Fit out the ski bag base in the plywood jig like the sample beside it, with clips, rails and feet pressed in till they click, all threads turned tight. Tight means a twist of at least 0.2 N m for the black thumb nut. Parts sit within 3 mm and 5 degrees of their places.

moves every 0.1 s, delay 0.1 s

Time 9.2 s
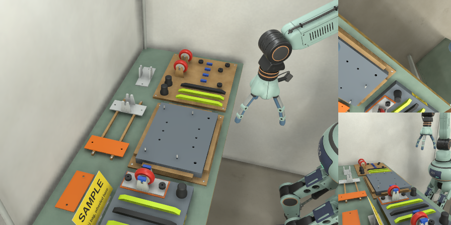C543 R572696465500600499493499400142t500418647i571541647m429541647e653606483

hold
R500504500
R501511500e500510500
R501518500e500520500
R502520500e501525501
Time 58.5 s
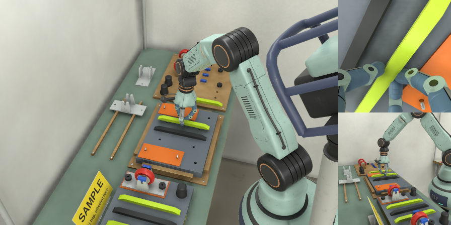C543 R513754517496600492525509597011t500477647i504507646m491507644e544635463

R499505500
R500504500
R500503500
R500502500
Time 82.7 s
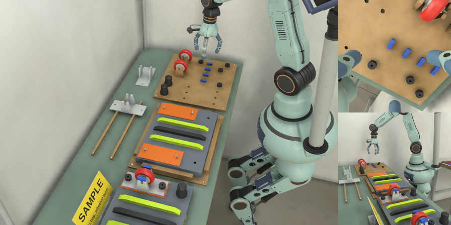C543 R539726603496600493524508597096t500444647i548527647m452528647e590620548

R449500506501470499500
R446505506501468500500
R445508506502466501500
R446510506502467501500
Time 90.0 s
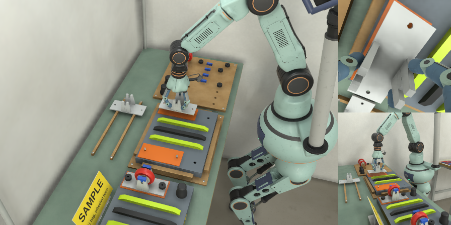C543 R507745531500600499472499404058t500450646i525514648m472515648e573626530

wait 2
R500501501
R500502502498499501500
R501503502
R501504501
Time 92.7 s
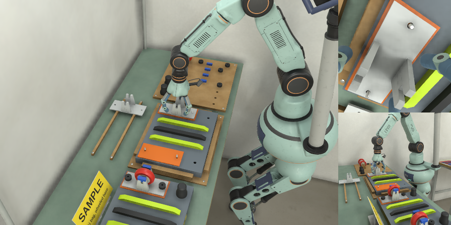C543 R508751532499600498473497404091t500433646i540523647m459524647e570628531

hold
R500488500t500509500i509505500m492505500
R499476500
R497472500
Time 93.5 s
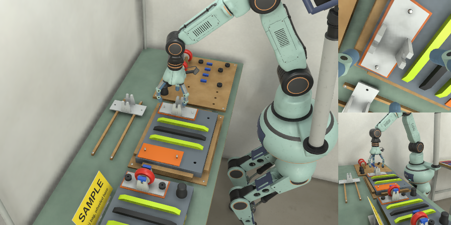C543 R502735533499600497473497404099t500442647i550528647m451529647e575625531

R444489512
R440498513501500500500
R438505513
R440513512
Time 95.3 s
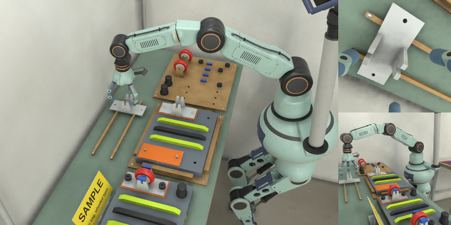C543 R451746543500600499472499404099t500442647i550529647m450529647e536666536

R500520500
R500526501
R500525501
R501518500
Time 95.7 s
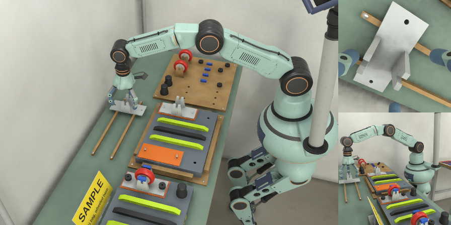C543 R451753543500600499472499404099t500442647i550529647m450529647e535669536

R501510500
R500503500
hold
hold
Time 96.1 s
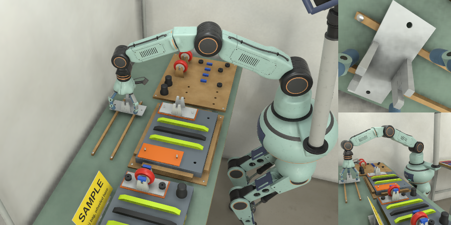C543 R451759544500600499472499404099t500442647i550529647m450529647e534671537

Rt500507500i490494500m510494500
Ri491495501m509495501
Ri491495501m508495501
Ri492496501m507496501
Rt500501500i492496500m507496500
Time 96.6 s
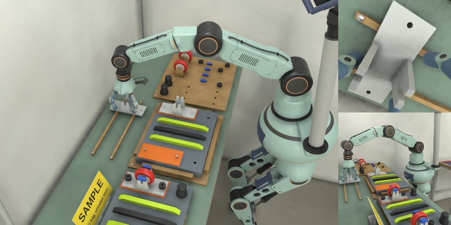C543 R451759544500600499472499404083t500448647i542524648m458524647e534671537

Ri492496500m507496500
Ri492495500m507496500
Ri493496500m507496500
Ri493496499m507496500
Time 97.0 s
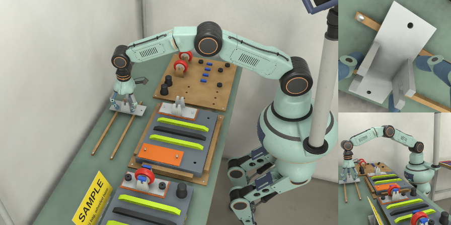C543 R451759544500600499472499404069t500449647i532519648m466519648e534671537

Ri493496499m507496500
Ri493496499m507496499
Ri493496499m507496499
Rt500502500i492496499m508496499
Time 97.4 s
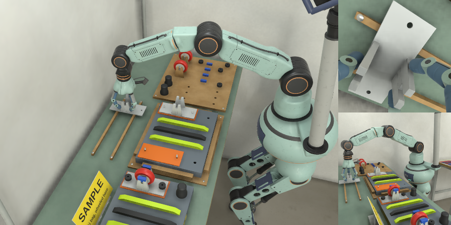C543 R451759544500600499472499404059t500448647i526514648m473515648e534671537

Rt500503500
Rt500504500
Rt500505500m507498498
R500500500t500506499
R500495500
R500490500
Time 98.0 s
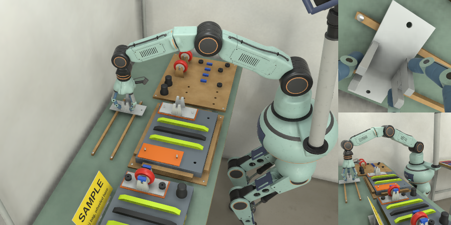C543 R451758544500600499472499404058t500449647i526514649m473514648e534671537

R500488499500502500500
R502489496500506500500
R507486487500516500500
R513482479501528500500
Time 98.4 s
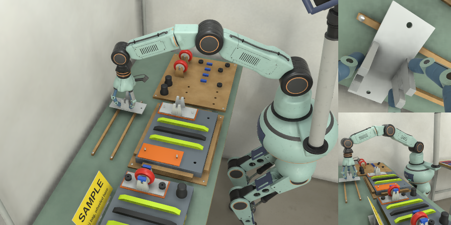C543 R452754543500600499468499405058t500450646i526514649m473515649e535668536

R517481472501538500500
R519484468500543500500
R520487467499544500500
R521488466499546500500
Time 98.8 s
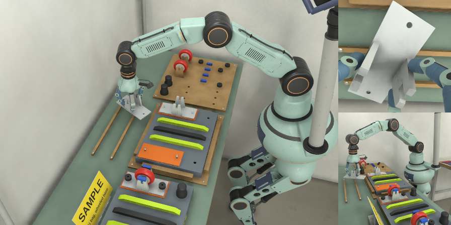C543 R459747532499600500425499434058t500450646i526514649m473515649e541657531

R520489466500546500500
R520490467500546499500
R520491467499545499500
R520492467499545500500
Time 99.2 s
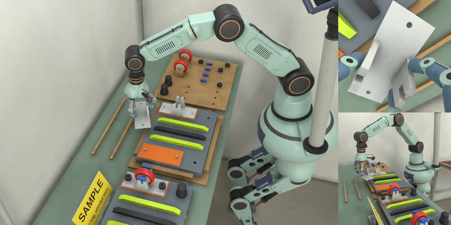C543 R468742517499600500400499497058t500450646i526514649m473515649e548647524

R520493467500546500500
R520494467500546500500
R521495466500546500500
R521496466499545500500
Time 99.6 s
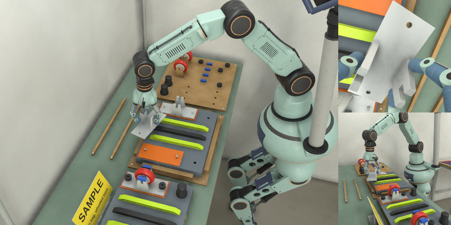C543 R477739502499600500421499561058t500450646i526514649m473515649e554641519

R520498467499545500500
R519499468499545499500
R519502467499545499500
R519504469500543500500
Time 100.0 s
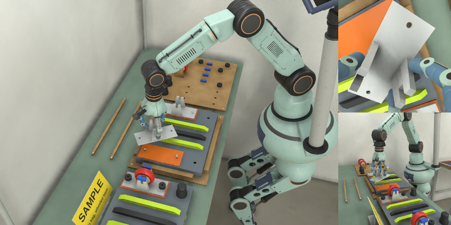C543 R486738488500600500478500597058t500450646i526514649m473515649e559637514

R514506477500532500500
R509508486500519500500
R503507494500509500500
R501505498
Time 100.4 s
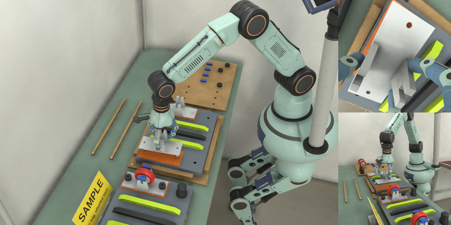C543 R492741477500600500525500597058t500450646i526514649m473515649e561637510

R501508500499501500500
R501511500
R500508500
hold
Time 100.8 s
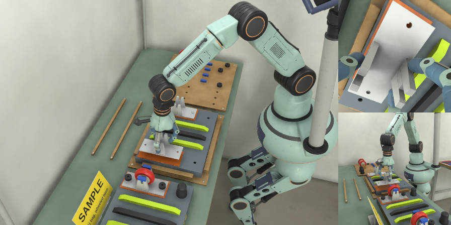C543 R492745477500600499529501596058t500450646i526514649m473515649e560638509

hold
hold
R499500500501500500500
R498502500503499500500
R498503499504499500500
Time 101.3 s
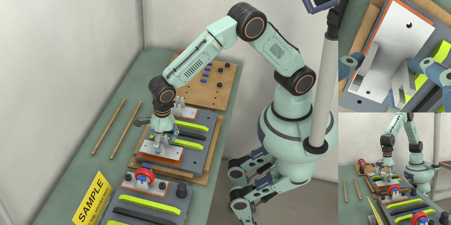C543 R492745477500600500529500596058t500450646i526514649m473515649e559638509

R499504499
R500505500
R500505501
R500505501
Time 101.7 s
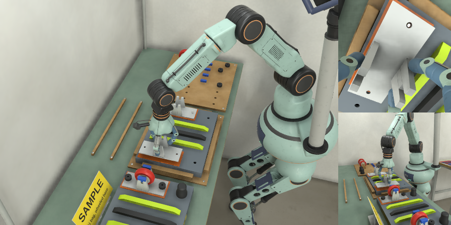C543 R492747477500600503528497596058t500450646i526514649m473515649e558640507

R500505500
R500505500
R500505500
R500504500
